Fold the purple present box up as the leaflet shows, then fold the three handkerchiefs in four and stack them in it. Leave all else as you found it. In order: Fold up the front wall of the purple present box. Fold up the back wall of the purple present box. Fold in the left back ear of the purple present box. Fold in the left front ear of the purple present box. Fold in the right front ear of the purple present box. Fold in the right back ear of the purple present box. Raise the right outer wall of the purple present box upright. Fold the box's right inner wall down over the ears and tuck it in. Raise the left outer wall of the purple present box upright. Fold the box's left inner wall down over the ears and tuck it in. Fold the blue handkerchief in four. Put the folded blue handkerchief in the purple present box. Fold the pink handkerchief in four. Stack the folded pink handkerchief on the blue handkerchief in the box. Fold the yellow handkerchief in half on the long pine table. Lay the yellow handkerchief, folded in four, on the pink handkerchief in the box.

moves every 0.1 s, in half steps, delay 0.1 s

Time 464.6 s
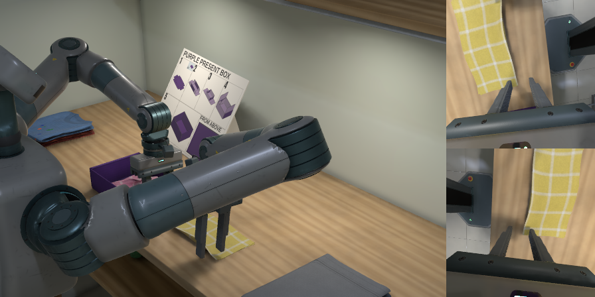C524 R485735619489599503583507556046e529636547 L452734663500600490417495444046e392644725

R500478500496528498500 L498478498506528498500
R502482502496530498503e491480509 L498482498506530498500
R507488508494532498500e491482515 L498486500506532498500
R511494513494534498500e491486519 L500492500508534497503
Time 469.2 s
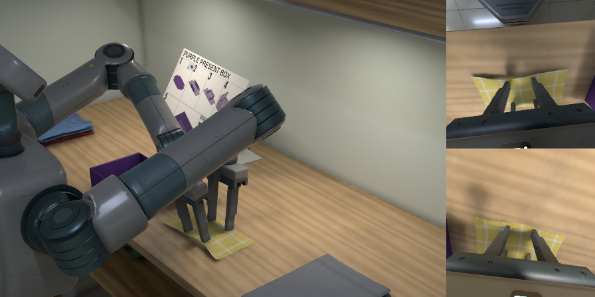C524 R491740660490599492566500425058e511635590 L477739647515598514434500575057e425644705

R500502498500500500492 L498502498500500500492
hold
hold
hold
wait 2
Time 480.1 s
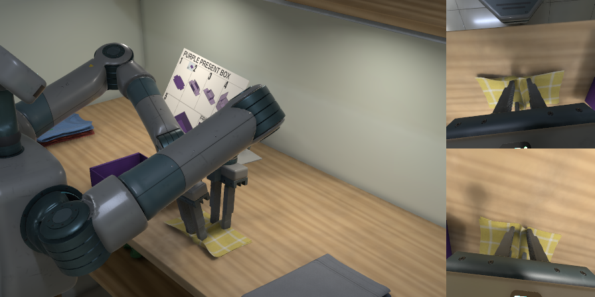C524 R491740660490599492566500425033e511635590 L477740647516598514434500575033e425644705

hold
hold
R500502498500500500497
hold
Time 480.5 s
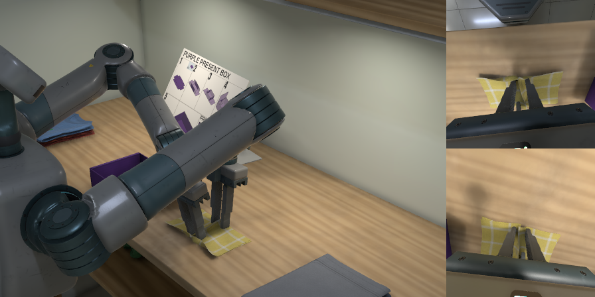C524 R491740660490599492566500425023e511635590 L477740647516598514434500575025e425644705

hold
R500502498500500500494 L498502498500500500490
L498502498500500500490
hold
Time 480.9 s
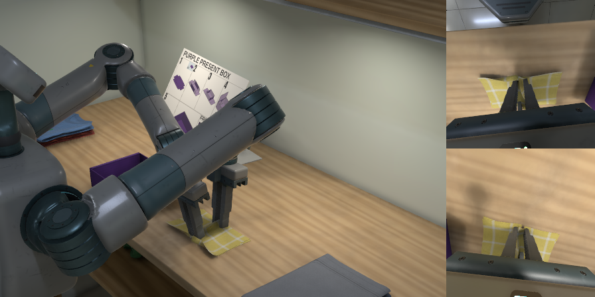C524 R491740660490599492566500425017e511635590 L477739647516598514434500575015e425644705

hold
R498502498500500500492 L498502500500500500494
hold
L498502500500500502497
hold
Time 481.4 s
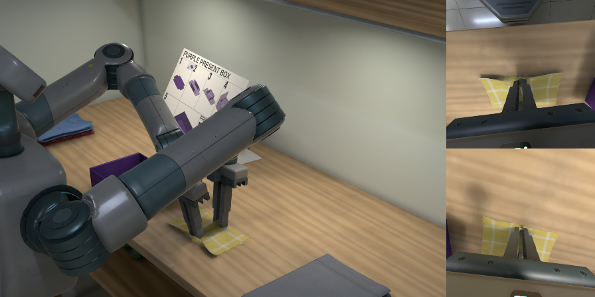C524 R491740660490599492566500425011e511635590 L477740647516598514434500575009e425644705

R500502498500500500495 L498502498500500500495
L498502498500500500500
R500502498500500500497
hold
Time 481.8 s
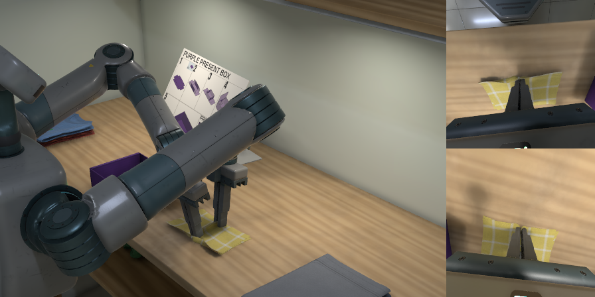C524 R491740660490599492566500425005e511635590 L477740647516598514434500575002e425644705

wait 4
R500494498 L498496498
R500486498 L498488498
R500470498 L498472500
R498454498 L498454498e490468497
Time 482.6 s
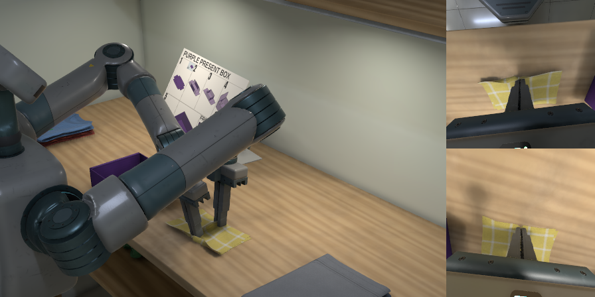C524 R491739659490599491566500425003e511635590 L477739647516598514434500575002e425644705

R498438498 L498438498
R498426498 L498426498
R498416498e487458489 L498416498
R496408500498502502500 L496410500502502500500
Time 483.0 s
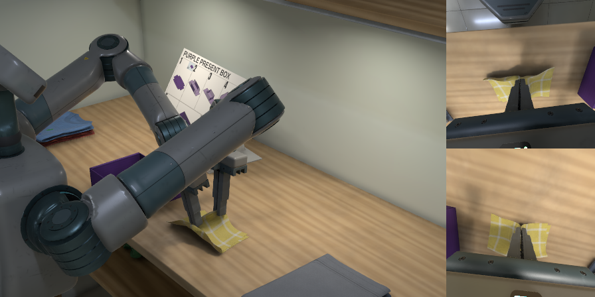C524 R491731659490599492566500425003e510631588 L477731647516598514434500575002e422638705

R496404498 L494404498502502498500
R494402496498504502500 L492402499502504498500
R490402495498504502500 L488404499502504498500e466444498
R486404495498506502500 L482406497500506500500
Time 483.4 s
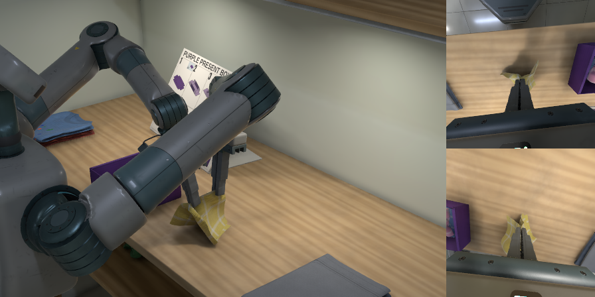C524 R491715659489599491565500424003e508623585 L476715647517598514435500576002e418629704

R480410493498506502500 L476410498500506500500
R474414494498508502500 L472414498500506500500
R472424494 L470424498500506500500
R472434494500508500500 L470434498502506500500
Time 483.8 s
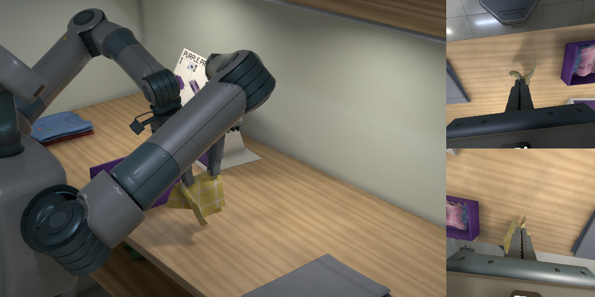C524 R488701659488599491563500422003e505616583 L473701647518597514437500578002e412621704

R474450496 L472450498500506500500
R480464495500504500500 L478464499
R486478497 L486478499
hold
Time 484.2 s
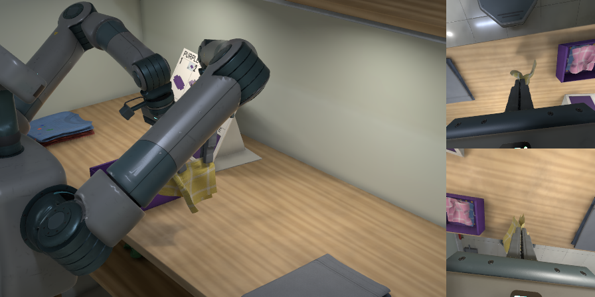C524 R484693658488599491560500420003e503611581 L469693647518597513440500580002e406617705

hold
hold
L498498498
hold
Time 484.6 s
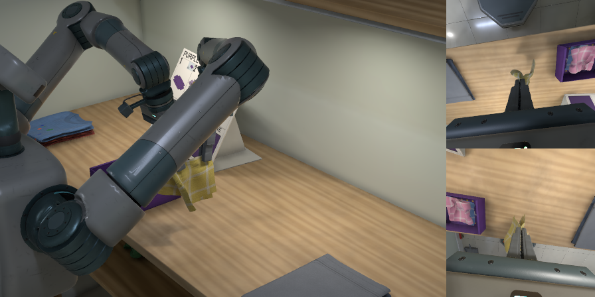C524 R483692658488599491560500420003e502610581 L468692647518597513440500580002e406616705

hold
hold
hold
hold
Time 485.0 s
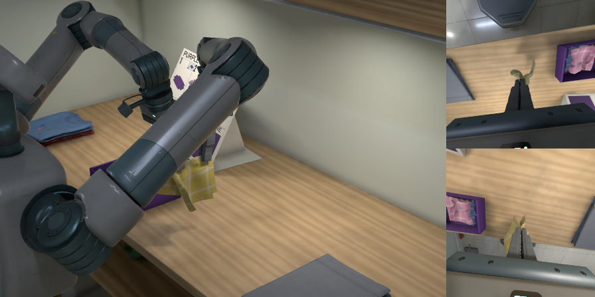C524 R483692658488599491560500420003e502610581 L468692647518597513440500580002e406616705

hold
hold
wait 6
R498506500500502500500 L498506498e502500498
R498516500 L498516500502500500500
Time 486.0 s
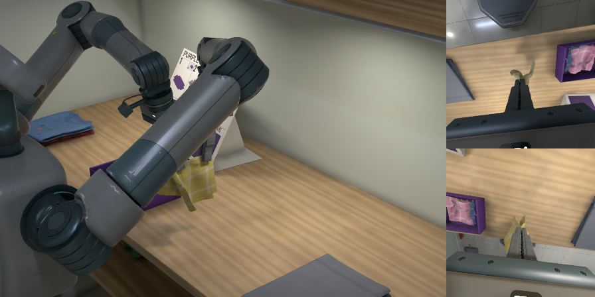C524 R483692658488599491560500420003e502610581 L468692647518597513440500580002e406616705

R496534502 L496534500
R494550504 L494548502
R492562507e504528524 L492562505
R492566507 L493566509
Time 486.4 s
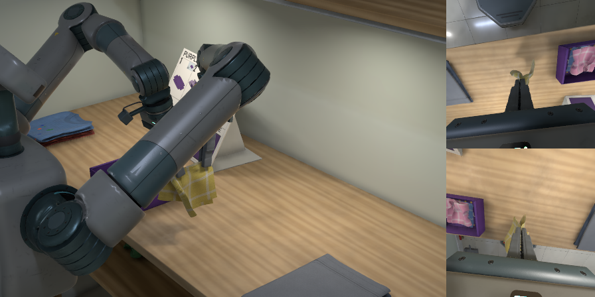C524 R483698659487599491560500420003e503612582 L468698648518597514440500580002e407617705

R493558509 L492560507
R492548507 L492548507
R494532504 L492532505
R496518502 L494518502
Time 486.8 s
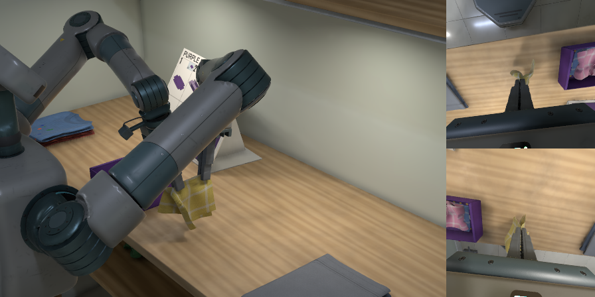C524 R482706660487599491560500420003e503616586 L467706649518597514440500580002e408623708

hold
hold
hold
hold
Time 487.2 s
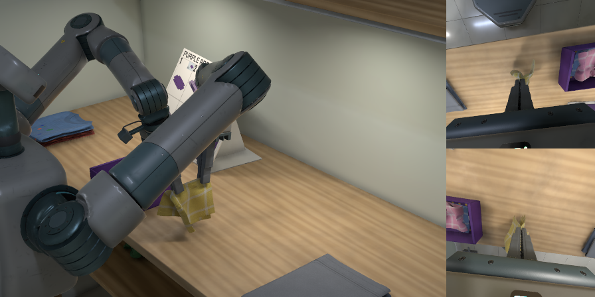C524 R482709661488599491560500420003e504617586 L466709649518597514440500580002e408624709

hold
B501506500
B501518500
B500533500
B500547499
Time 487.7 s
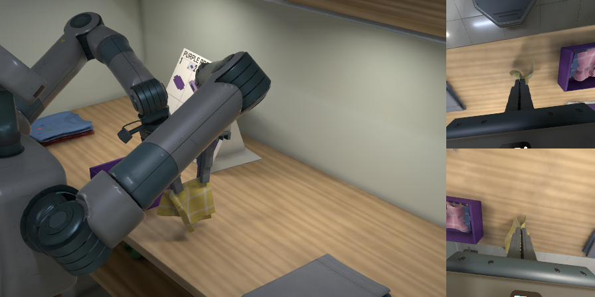C524 R481709662487599491560501420003e502617589 L466709651518597515440499580002e407624711

B500557499
R494498502 B500563499
B500563499
B500560499
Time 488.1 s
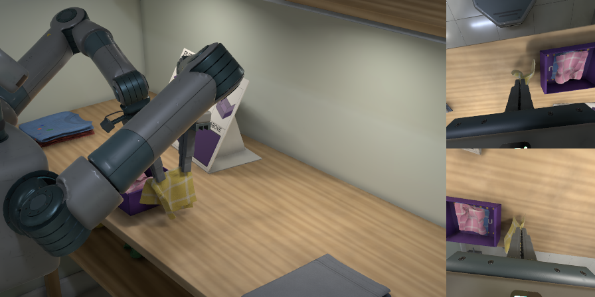C524 R467709681488599491560500420003e489617606 L452709669518597514440500580002e394624728

B500552499
B500541500
B501528500
B500513500
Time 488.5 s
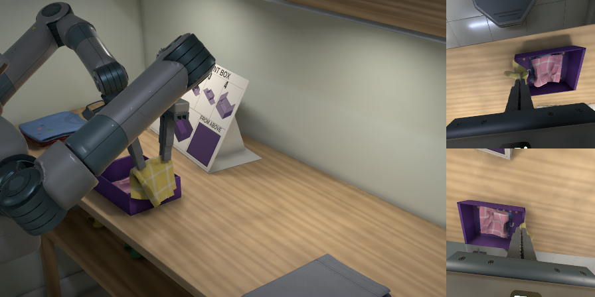C524 R454709698488599490559500420003e476617623 L438709687519597513440500580002e381624746

hold
hold
hold
hold
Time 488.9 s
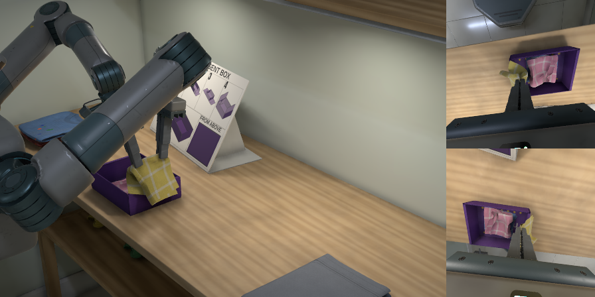C524 R453709700487599491559500420003e474617625 L437709688518597514440500580002e380624748

hold
hold
hold
hold
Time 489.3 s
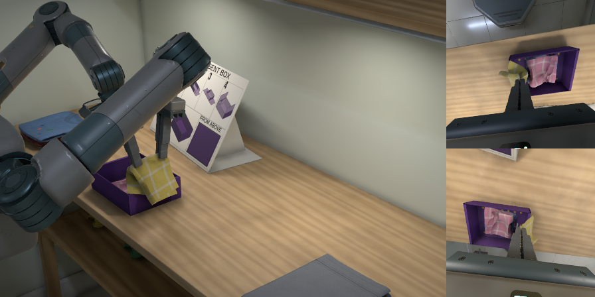C524 R452709701487599491559500420003e474617626 L437709689518597514440500580002e379624748

hold
hold
hold
R496500504 L496500504
R493504511500498500500 L493502513
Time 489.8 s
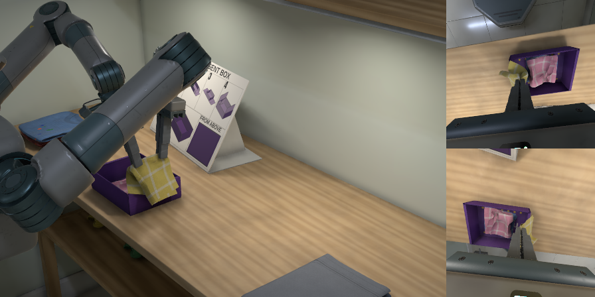C524 R452709700487599491559500420003e474617626 L437709689518597514440500580002e379624748

R486508525 L488508525
R478514538 L480514535
R471522548498500498500 L471522548498500500500
R464530555498500496500 L464530557496500498500
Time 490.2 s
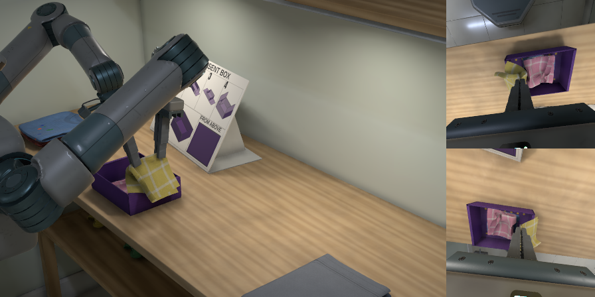C524 R450710704487599490560500420003e472619629 L435710693518597514440500580002e377626751

R458538559496500494500 L458538559494500496500
R454546561493500492500 L454546559492498495500e414552560
R452552559491500493500 L452552557491498493500e408556558
R452556555491500493500 L452556555491500493500e405560554
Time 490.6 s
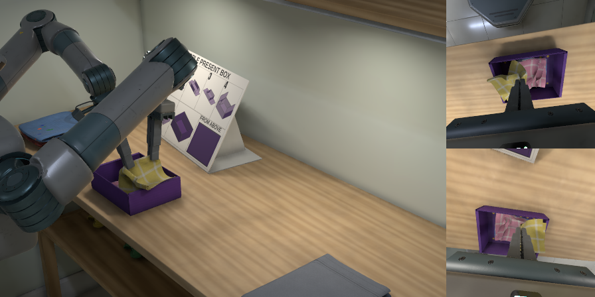C524 R444717714490599487560496420003e466624640 L429717703520597510440504580002e366633760

R455558549491500493500 L455558549491500493500e407566550
R461556543491500493500e447566570 L459556543491500493500e413564542
R468550532493500492500e460568559 L466548532492500495500
R474540526496500494500e471562544 L474540524494500494500
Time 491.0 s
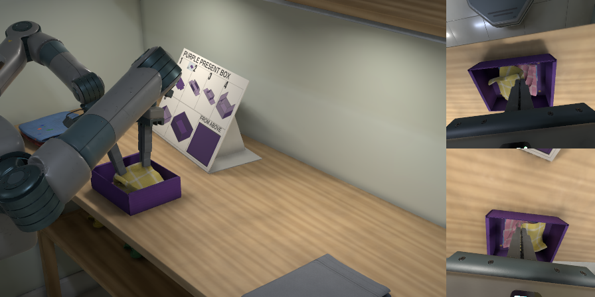C524 R437726722494598482560489421003e456633653 L422726711524597505440511579002e351642767

R483528515498500496500e480544529 L483528515
R491518509 L491518509
R494508502
hold
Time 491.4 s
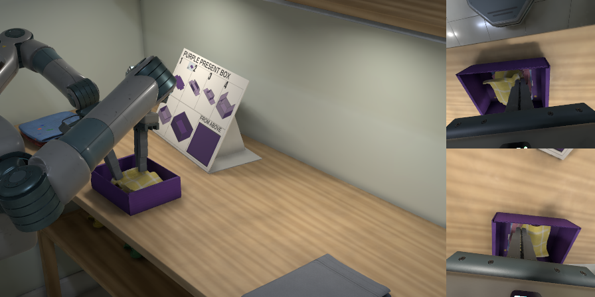C524 R434731725496598480560486421003e453640658 L419731714526596503440514579002e343648770

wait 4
R500498494 L500498496
L500498494
hold
hold
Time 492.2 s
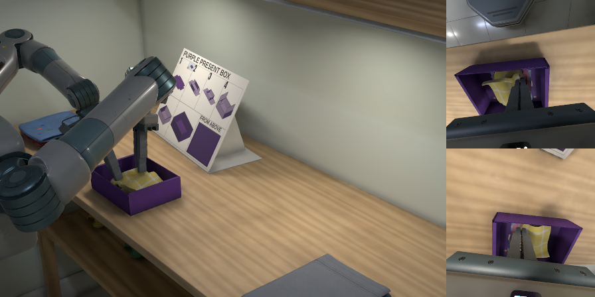C524 R434731725496598480560486421003e452640658 L419731714526596503440514579002e343648771

hold
L500498498
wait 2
R500498498500500500510 L500498498500500500510
R498498498500500500517 L498498500500500500518
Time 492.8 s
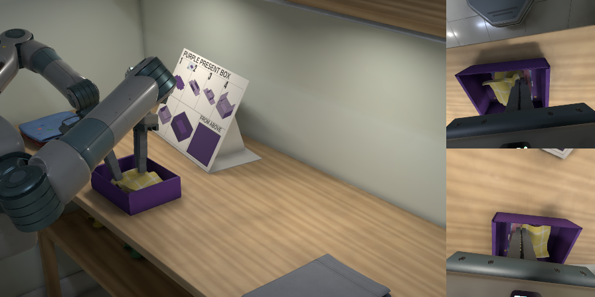C524 R434731725496598480560486421006e453640658 L419731714526596503440514579002e343648770

R496498502 L496500502
R494498504500500500508 L494500504500500500508
R490500507 L492500507
R490500507e495524512 L491500509
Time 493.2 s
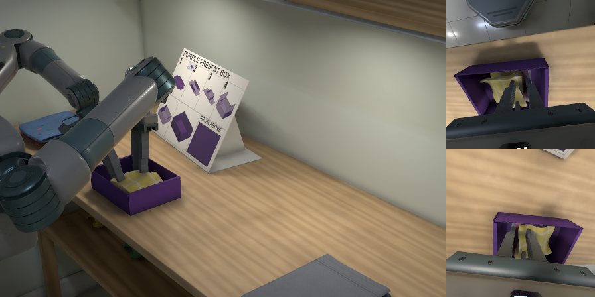C524 R433731726496598480560486421028e452640659 L419731715526596503440514579028e342649771

R490500507e499528510 L491500509
R492500507e499528510 L492498507
R496496504e497520508 L494496502
R498490502 L496490500
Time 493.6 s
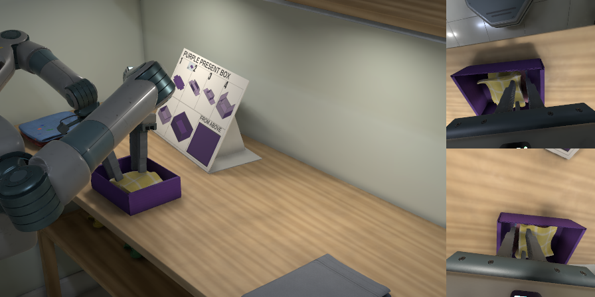C524 R432731727496598480560486421028e452643660 L417731716526596503440514579028e340649771

R500482500 L496484498
R500476500 L496476496
R500470500 L496470496
R500466502 L494466496
